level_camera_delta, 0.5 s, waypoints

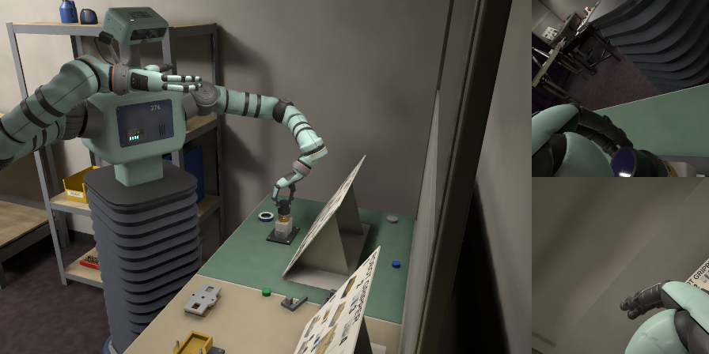R -181 143 941, 69 -5 72, 71 22 -67, 81, tips 13 -10 103, 18 89 104, 3 90 105. L 63 616 1272, 0 100 0, 92 0 40, 27, tips 14 -19 104, 20 -59 105, 5 -60 105. Base. Camera 1589, 0 38 92, 100 0 0

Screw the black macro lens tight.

R499500500500500500500 L500500499501480500507t500504500i500496501m500495500 B500500499
